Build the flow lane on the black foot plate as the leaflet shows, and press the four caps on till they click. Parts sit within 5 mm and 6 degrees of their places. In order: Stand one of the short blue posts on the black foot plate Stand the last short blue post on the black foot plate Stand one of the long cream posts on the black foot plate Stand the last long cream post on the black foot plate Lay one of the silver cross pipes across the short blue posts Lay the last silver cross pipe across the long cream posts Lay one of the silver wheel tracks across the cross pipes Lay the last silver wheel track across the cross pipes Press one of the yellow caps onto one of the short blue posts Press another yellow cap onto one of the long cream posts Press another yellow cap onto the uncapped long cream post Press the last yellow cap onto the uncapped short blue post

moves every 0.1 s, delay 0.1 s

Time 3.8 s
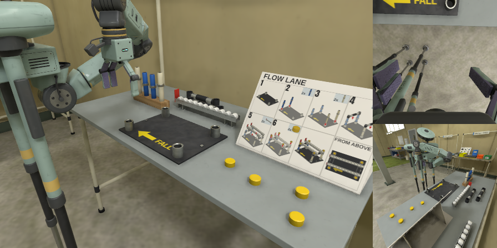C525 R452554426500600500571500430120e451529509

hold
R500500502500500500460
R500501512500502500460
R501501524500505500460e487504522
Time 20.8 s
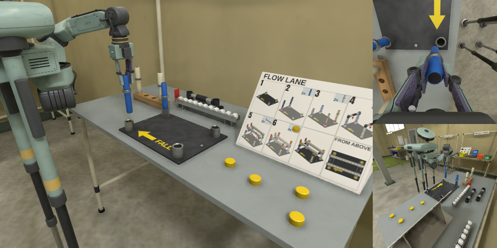C525 R434567504500600501428501430026e354526538

R499507487
hold
hold
R501500500
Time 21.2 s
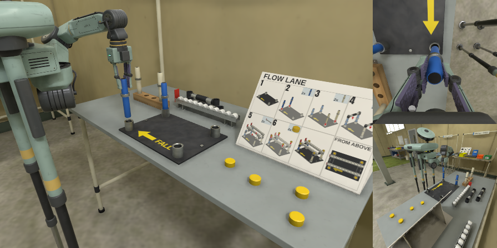C525 R434569501500600500429500430026e356528540

hold
R500503500
R500509500
R501512500
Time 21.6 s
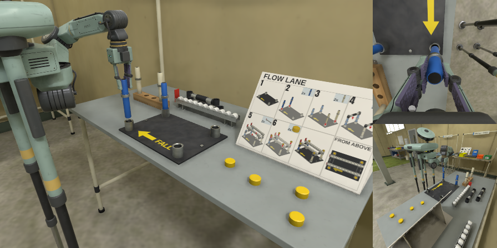C525 R434571501500600500429500430026e356529540

R501512500
R500511500
R499512500
R500514500
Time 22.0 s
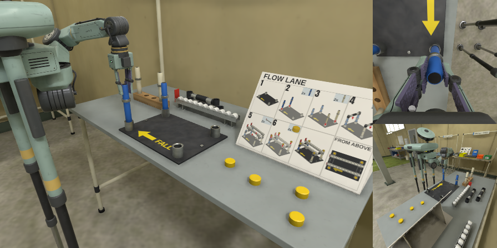C525 R434576501500600500429500430026e356531542

R500517500
R500517500e497505502
R500515500e497504501
R500510500e499503501
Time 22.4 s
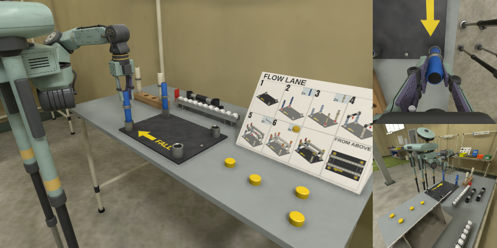C525 R434583501500600500428500430026e355533542

R500504500e499502501
Re499500500
R500502500
hold
R500502500499500500522
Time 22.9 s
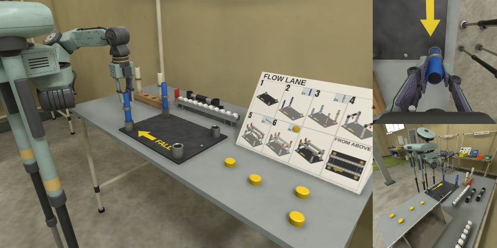C525 R434584501500600500429500430026e355533542

hold
hold
hold
hold
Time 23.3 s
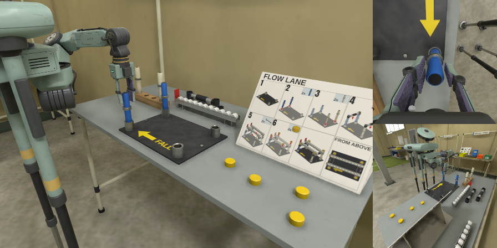C525 R434584501500600499429500430046e355534543

R500500500
hold
hold
R500489500501500500506
R499477502
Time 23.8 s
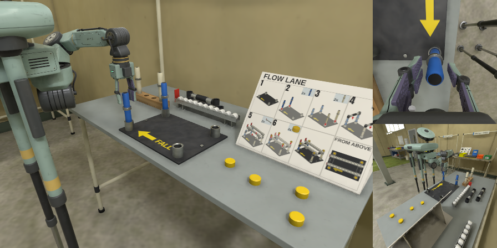C525 R434584501500600500429500430049e355534543

R493472514
R486474529e477507495
R480482540e470515494
R477490546e465512489
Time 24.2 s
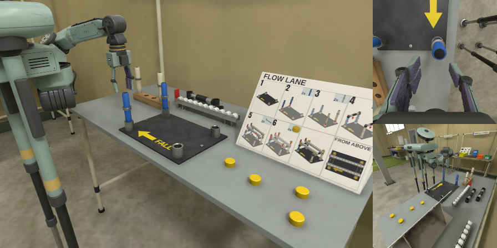C525 R430572509500600500429500430054e350534541

R479494551500500501500e466503484
R484494553e472491480
R490495552e485494488
R494494554e496501498
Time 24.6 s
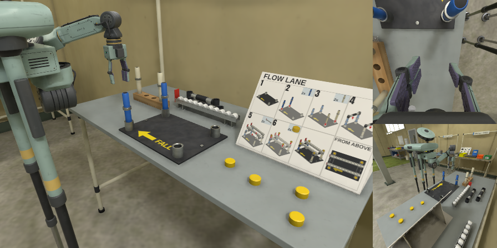C525 R422569533500600499428499430054e336536534

R498495554e503502503
R501495554e506490499
R504495555e511486500
R505495554e515494506
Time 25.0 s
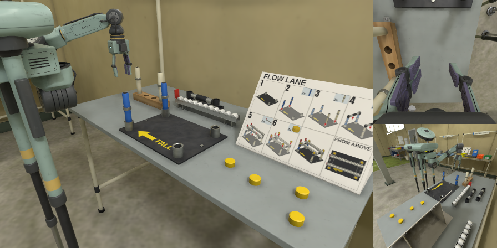C525 R421567556500600499428499430054e338534534

R506495556e521500512
R507495554e525500513
R508495553e527499512
R509495553e530499512
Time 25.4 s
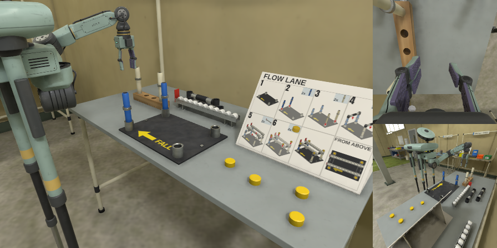C525 R423564579500600499429499430054e349534540

R509495554e534499512
R509496553e537499511
R508497549e538500509
R507500542e535501507
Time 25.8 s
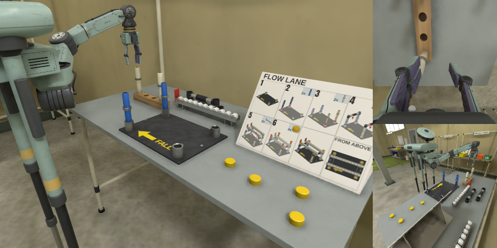C525 R426562599500600498429499430054e360533544

R505505529e523503505
R503509518e511504503
R502507508
hold
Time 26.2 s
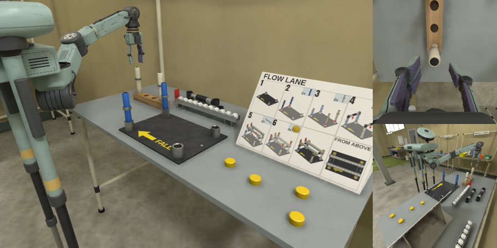C525 R428565610500600499428499430054e372535547

hold
hold
R500509499
R500519497500501500500
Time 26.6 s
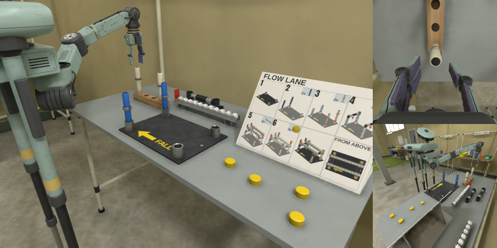C525 R428565610500600500429500430054e372535547

R500526498
R500527500
R500523500
R500517500e493506500
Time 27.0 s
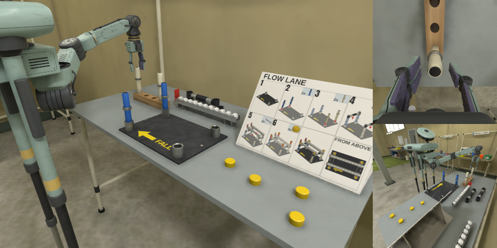C525 R428577610500600500428500431054e367541548

R500509500
hold
R500500500
hold
R500500500500500500460
R500500500500500500460
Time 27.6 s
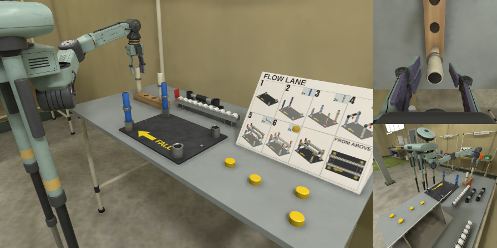C525 R428579610500600500428500431054e366542548

R500500500500500500460
R500500500500500500460
R500500500500500500460
R500500500500500500465
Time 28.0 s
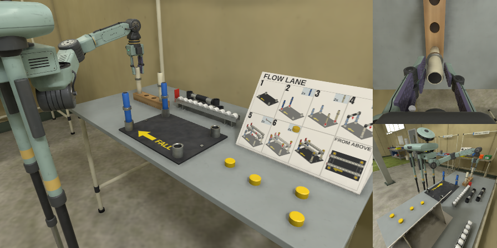C525 R428579610500600500428500431027e366542548

hold
hold
R500498500
R500488500
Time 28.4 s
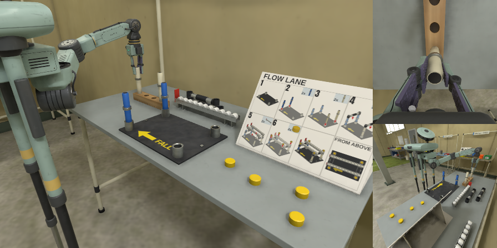C525 R428579610500600500428500431026e366542548

R501474500
R501460499
R501452495e515475493
R507460478e502477491
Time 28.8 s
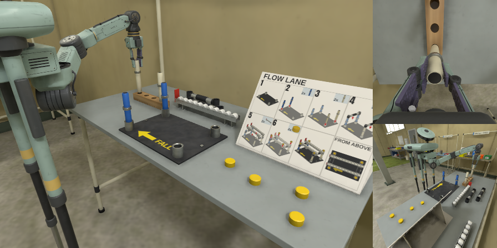C525 R428567609500600500428500431026e369538548

R514474460e489484491
R517489451e484493494
R518496448e485496495
R518499446e488496496
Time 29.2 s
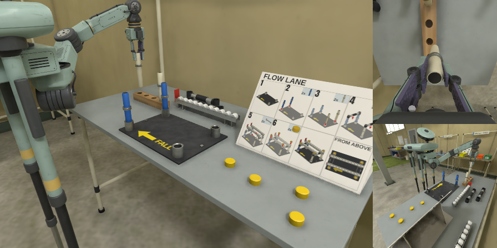C525 R435557590500600501428500431026e365530544

R519500445e491496496
R520500445e495495496
R519500446e499494496
R519499446e502493497
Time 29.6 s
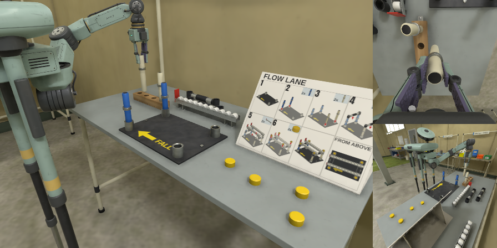C525 R444557567499600501428500431026e363527542

R519499446e505492497
R519500445e508491497
R519500446e511491497
R519499447
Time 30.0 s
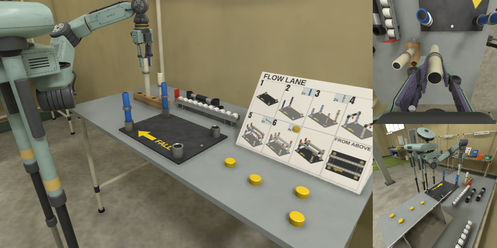C525 R452556544500600501428500431026e367523540

R519500446e522501504
R519499446
R519500448e529501503
R519499447e534501502
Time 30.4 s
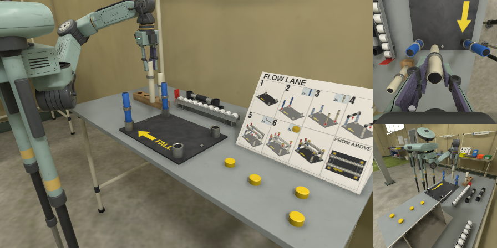C525 R460556524499600501428500431026e374522541

R519500446e538504502
R519499446e541502499
R519499447e540497493
R519499448e544500491
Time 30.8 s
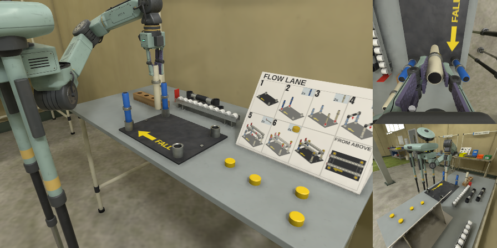C525 R469556498499600500428500431026e395522540

R519499446e546501489
R519500448e549503486
R518499446e548501481
R518500447e550505478
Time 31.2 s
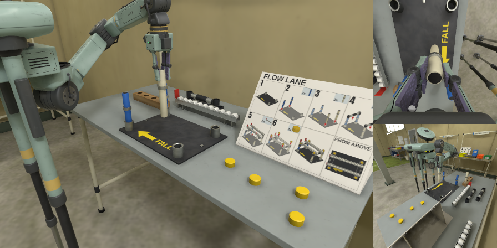C525 R478556475499600500428500431026e416522534

R519499447500499499500e546501473
R519500447e541497468
R518501448e542503467
R515507456e536508472
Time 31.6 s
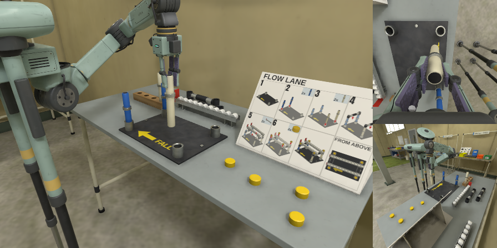C525 R486556452499600501428500430026e436523521

R512515467e524507480
R507518482e512507492
R502517494e504507501
R500511501
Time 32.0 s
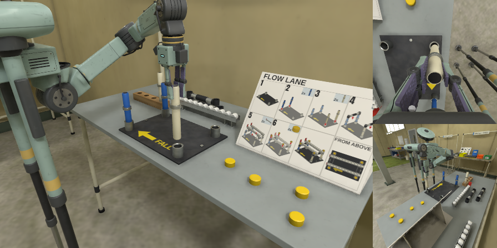C525 R490563443500600501428500430026e443526516

hold
hold
hold
R500505501
R501511501
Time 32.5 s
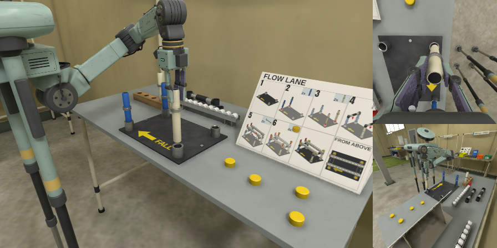C525 R490564443500600500428500430026e443526517

R501513501
R500511501
R499511501
R500513500
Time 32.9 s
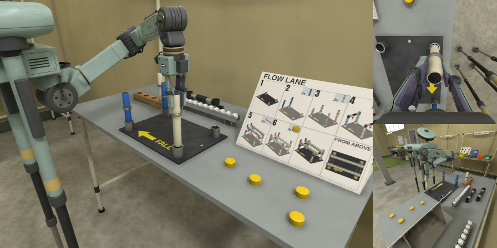C525 R490569444500600500428500430026e444529518

R500516500
R500517500e500506504
R500516500e500504503
R500513500e500504503
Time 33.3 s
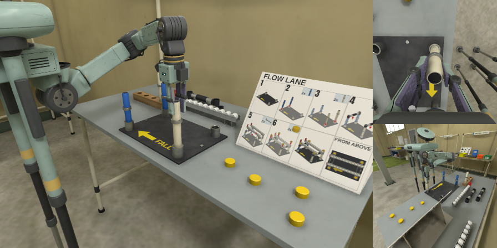C525 R490576444500600500428500430026e444532520

R500507500
hold
hold
R500502500500501500522
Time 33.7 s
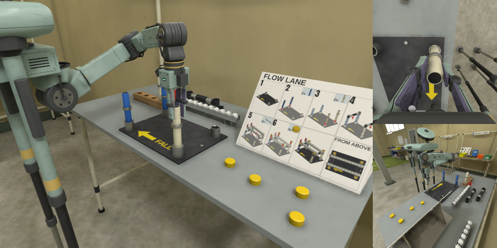C525 R490579444500600500428500430026e444532520

hold
hold
hold
hold
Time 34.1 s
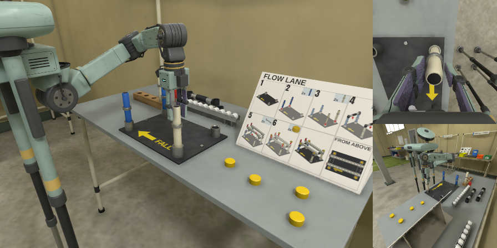C525 R490579444500600500428500431042e444533520

hold
hold
hold
R500487500500500500506
R500474502
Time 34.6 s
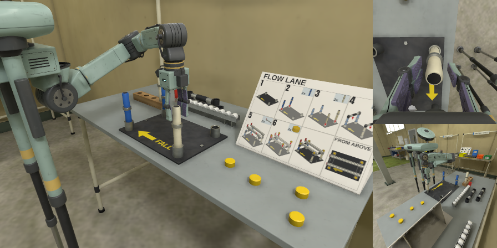C525 R490579444500600500428500431049e444533520

R497466514
R494466529e480488513
R493475543e473494523
R491484552e469503529
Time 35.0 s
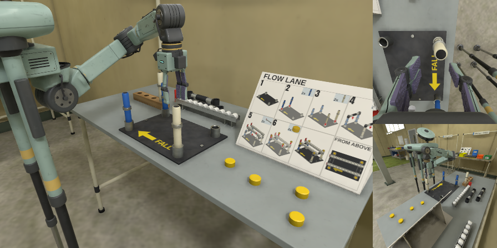C525 R488564455501600500428501431054e436528525

R490493555e468509530
R490497556e468512529
R490499556e468513527
R490500556e462505523
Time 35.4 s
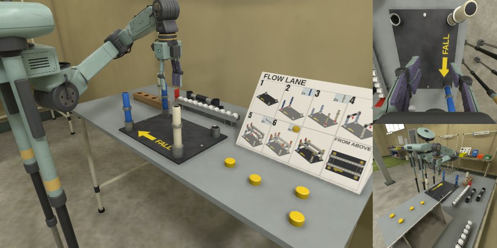C525 R483562479501600500428500431054e422533537

R490500556e459498518
R490500556e462502516
R490500556e463500513
R490500556e463496509
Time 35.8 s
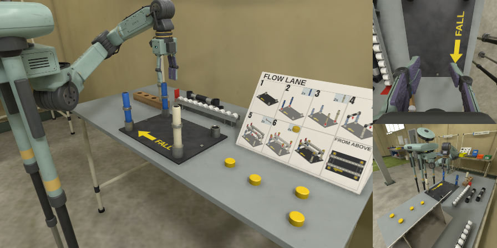C525 R478562503500600500428500431054e405534544

R490499556e468500508
R490500556e470499505
R490500557e472495502
R490499556e478499502
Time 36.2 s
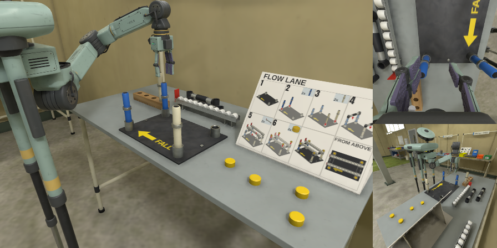C525 R473561527500600500428500431054e391533546

R490499557e484504503
R490500557e488507504
R490500557e490503502
R491500554e491493498
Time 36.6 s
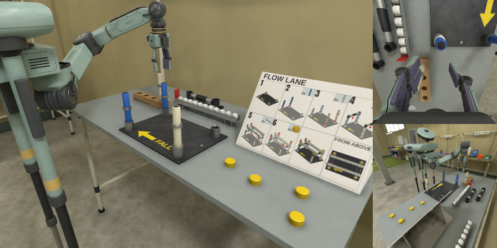C525 R468561552500600499428500431054e385535548

R491502551e493492497
R493504544e497498499
R495508531
R498510517
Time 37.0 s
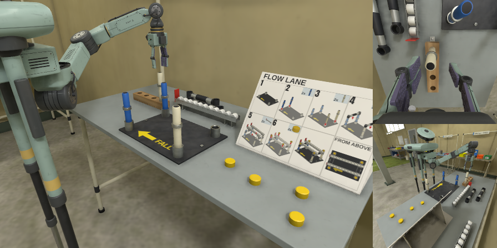C525 R464563570500600499428500431054e383534547

R500507507
hold
hold
hold
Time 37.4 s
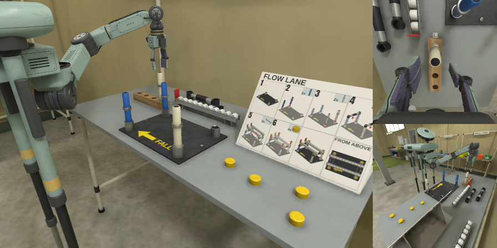C525 R464565572500600500428500431054e383535548

hold
hold
R500509499
R500519499
R500525499
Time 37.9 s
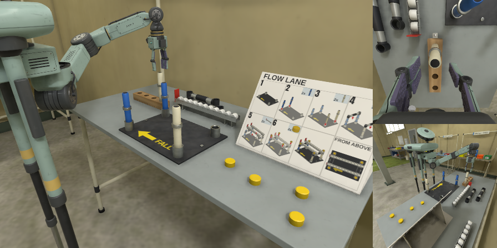C525 R464567572500600500428500431054e383536548

R500526500500499500500
R500523500e496509503
R500517500e497505502
R500509500
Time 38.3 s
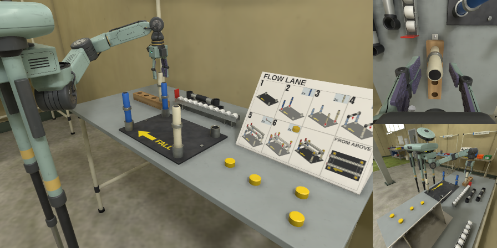C525 R464578572500600500428500430055e380542550

hold
hold
hold
R500500500500500500460
R500500500500500500460
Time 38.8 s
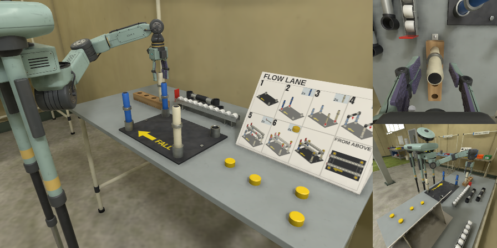C525 R464579572500600500428500430055e380542550

R500500500500500500460
R500500500500500500460
R500500500500500500460
hold
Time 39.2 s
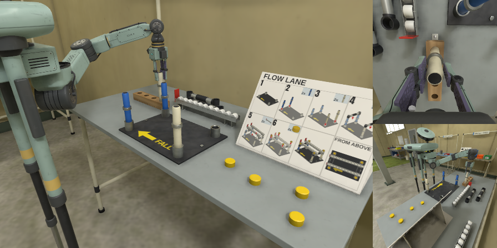C525 R464579572500600500428500430028e380542550

hold
hold
hold
hold
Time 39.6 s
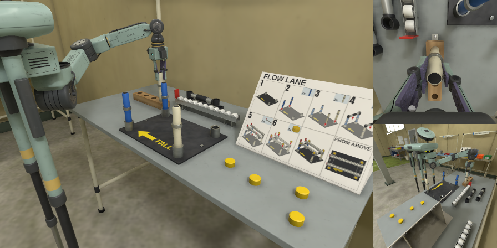C525 R464579572500600500428500430026e380542550

R500494500
R500482500
R500468500
R501455499e511477492
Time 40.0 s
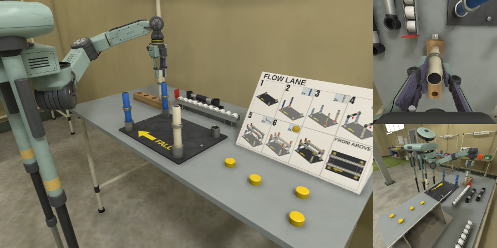C525 R464572572500600500429500430026e381539549

R509452494e519473489
R520456487e528476488
R531469480e535483489
R541484474e539489489
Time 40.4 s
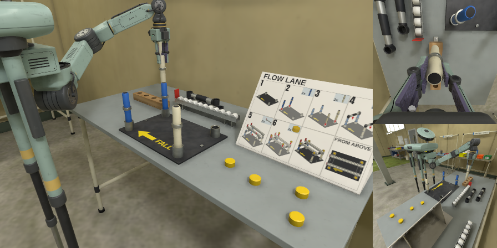C525 R472553567500600500428500430026e393529545

R543497469e537495490
R543502465e535498490
R537505462e530499491
R535505457e528500490
